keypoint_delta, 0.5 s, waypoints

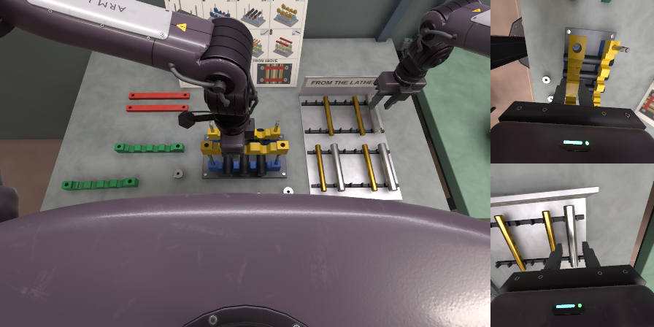R 424 599 439, 0 100 0, 100 0 1, 38. L -26 512 246, 0 100 0, -1 0 100, 22. Base. Head 0 68. Camera 662, 0 93 37, 100 0 0

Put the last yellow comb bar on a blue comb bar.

R500500500 L499512501501499479500499522 B500500500
